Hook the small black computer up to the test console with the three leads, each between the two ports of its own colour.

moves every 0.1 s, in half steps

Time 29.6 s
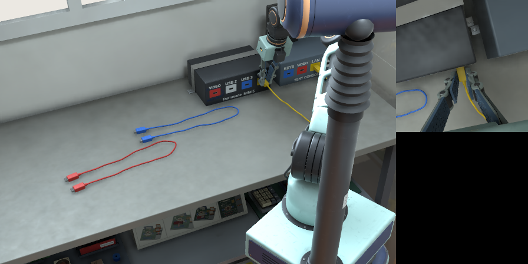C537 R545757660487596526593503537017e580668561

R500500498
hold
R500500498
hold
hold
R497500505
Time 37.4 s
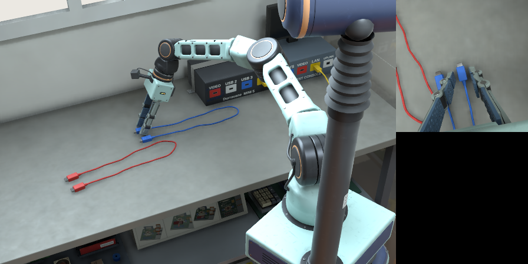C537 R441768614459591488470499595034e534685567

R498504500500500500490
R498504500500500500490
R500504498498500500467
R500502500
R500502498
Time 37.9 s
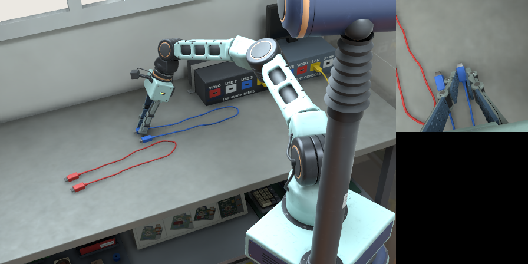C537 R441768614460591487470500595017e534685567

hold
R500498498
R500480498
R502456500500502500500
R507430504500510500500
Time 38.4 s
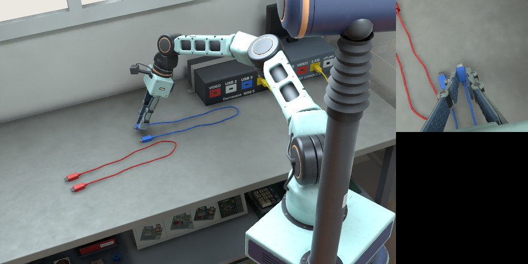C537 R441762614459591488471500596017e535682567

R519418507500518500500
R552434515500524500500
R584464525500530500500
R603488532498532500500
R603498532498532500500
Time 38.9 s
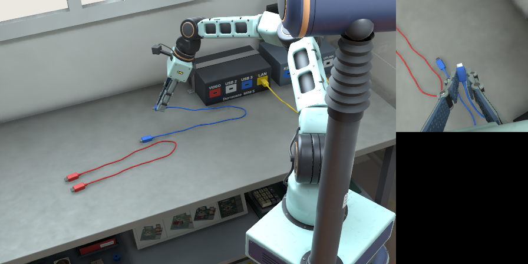C537 R460750620458591499497500600017e553667565

R602500529500532500500e576462484
R606500530500530500500e571462479
R606500530498530500500
R605502532498532500500
R603502532499530498500
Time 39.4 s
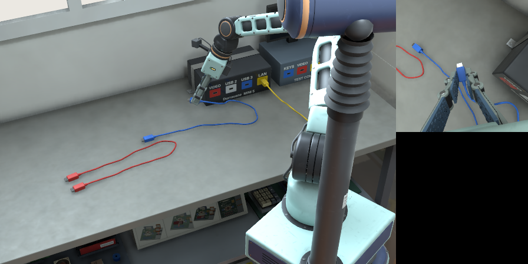C537 R489750628459590511527500596017e572659560

R605500532500530498500
R604502530500530498500
R604502530500532498500
R604500530500532500500
R604500530500532500500
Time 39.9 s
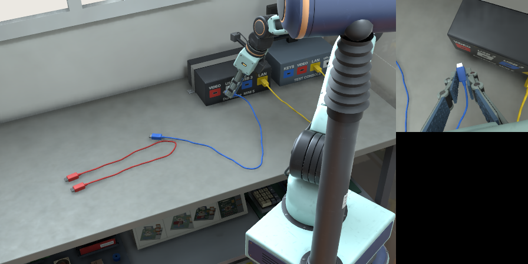C537 R518750636464591523554500584017e586653553

R603500532500530500500
R601502531500530500500e528488480
R603502532500532498500
R606500530500532498500
R604500530500532498500
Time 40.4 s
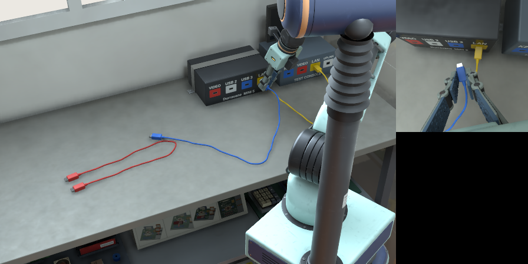C537 R546751644473591532576500565017e594651547

R606502530500532500500
R605502532500532500500e532518489
R598506537500530498500e528526497
R578516552502528499500e513540514
R547528561500524498500e494552532
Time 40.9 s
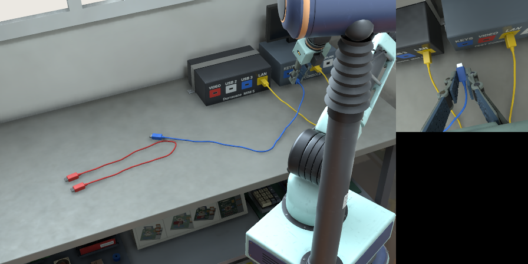C537 R572753655482591538591500541017e600657547

R516532553500514498500e479544536
R494524540502506499500
R491512520
hold
R498498500500500500500
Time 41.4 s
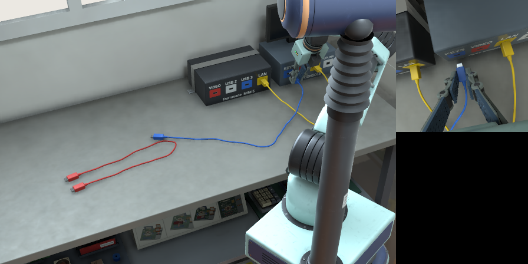C537 R572758662485591540593499537017e596665553

hold
hold
hold
hold
R495500513
R490500524
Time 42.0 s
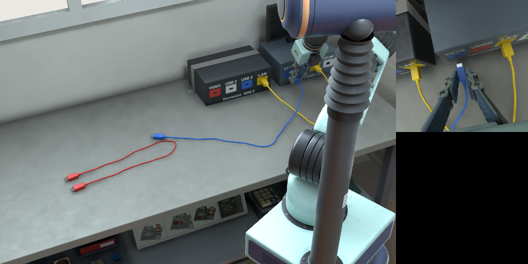C537 R572757663485591540593500537017e596666553

R490500524
R491500518
R494500517
R494500517
hold
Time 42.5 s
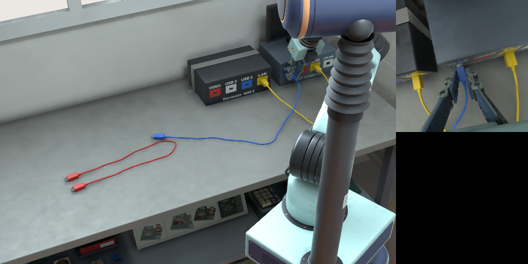C537 R570757667485591538593500537017e592670557

R495500513
hold
hold
R494500517
R491500520
R490500524
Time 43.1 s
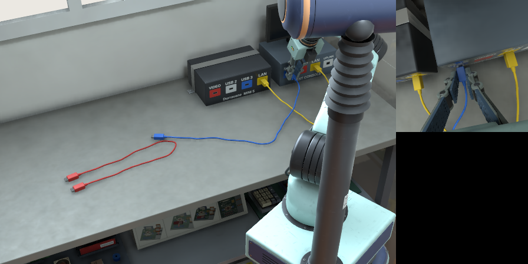C537 R570757668485592537593500537017e591671558

R489502526
hold
R490502522508502502500
R495500511
R499500506
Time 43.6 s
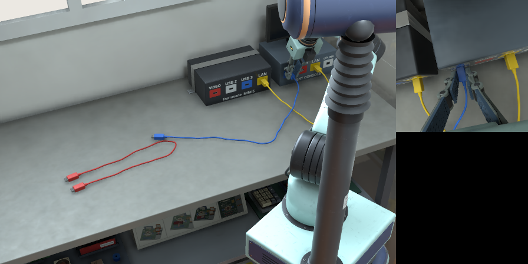C537 R569757669485591538593500536017e590671558

R500500502
R500500498
hold
hold
R500500498500500502517
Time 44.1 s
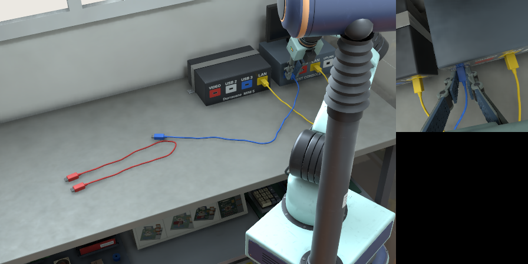C537 R569758669485590540593499536017e592670557

hold
hold
hold
R500496498
R504480491
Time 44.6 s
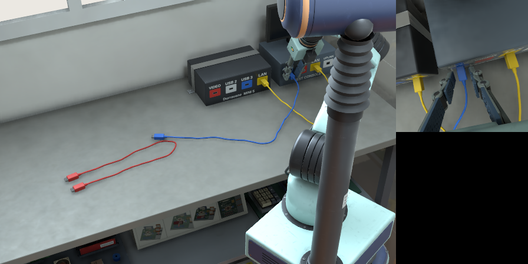C537 R569757668484590540593500536034e592670557

R507462481500498500500
R507450456500494500500
R499450436500490500500
R465464432500482500500
R427486437498474500500
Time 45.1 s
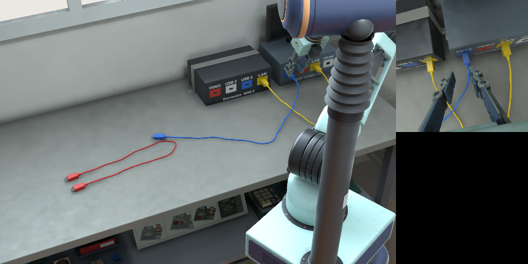C537 R568746656482590539590500543034e599656547

R404500445498472500500
R401504449498472500500
R400504448498472501500e481482501
R403504451498472501500e481486503
R401504451500472502500
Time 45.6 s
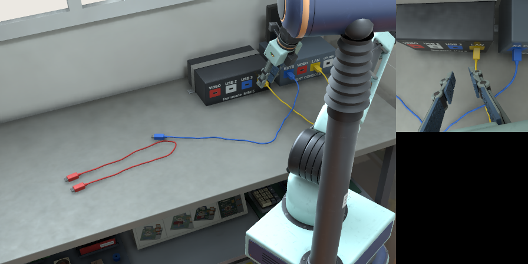C537 R541747642473591532576500565034e595650546

R403504449500474500500
R403504449498474500500
R403502451498472501500
R405504452500472502500
R403504449500474500500
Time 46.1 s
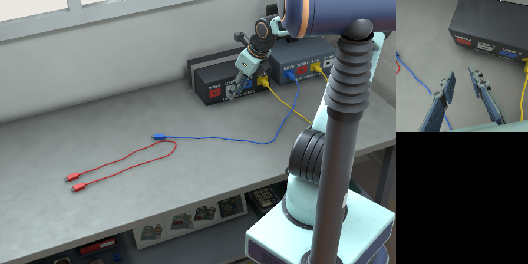C537 R514748628465591524557500582034e589649549

R401502449500474500500
R403502451500472500500
R401504449500472502500
R403504451500474502500
R405504452500474500500
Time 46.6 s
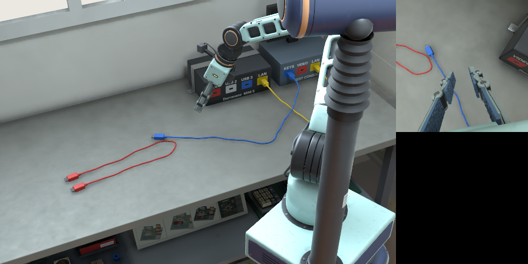C537 R487749615460591515534500594034e578651554

R403504451500472500500
R408508455500474500500
R419514459498478500500
R443520473500484502500
R468526488500490502500
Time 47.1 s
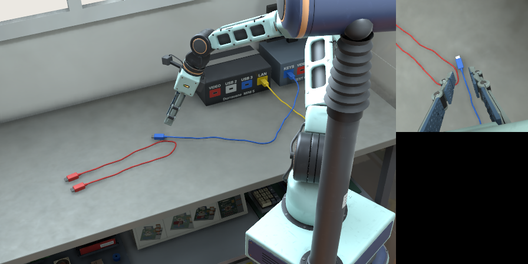C537 R464752604458591505513500599034e565656560

R488518497
hold
R500500500
hold
hold
hold
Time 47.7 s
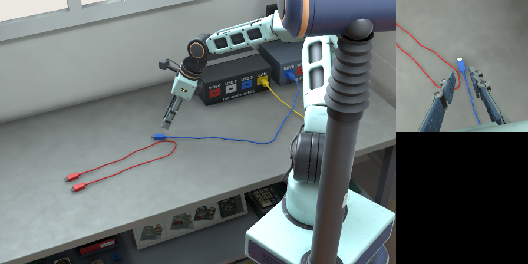C537 R462754603458591505511500599034e564658561

hold
hold
R500500502
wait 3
R494514499500498500500
R485532501500496500500
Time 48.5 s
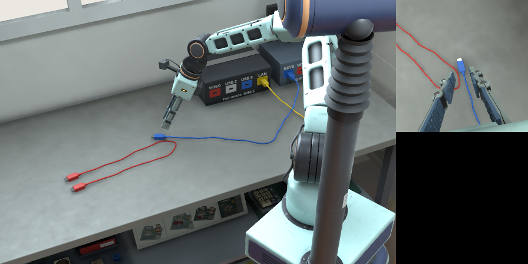C537 R462755604458591504511500599034e563659562

R477546501500496500500
R475552502
R481542501500498500500
R485530501
R494516500
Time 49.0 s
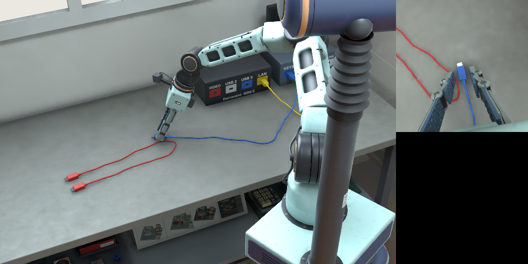C537 R457767604458591503508501600034e557667565

R498504500e492492498
Re495490497
hold
hold
R500502500502500500466
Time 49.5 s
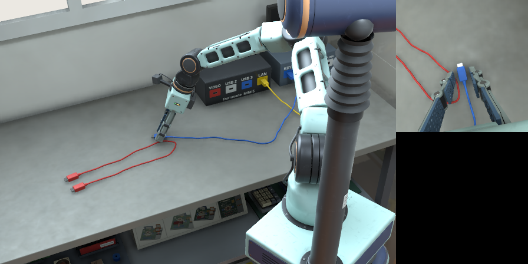C537 R456767604458591503508500600034e556666565

hold
hold
hold
hold
hold
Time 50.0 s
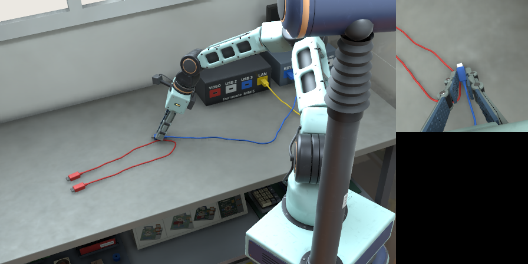C537 R456767604458590504508500600017e556666565

R500498500
R500480502
R500458502500502500500
R508434502498510500500
R517422506498518500500
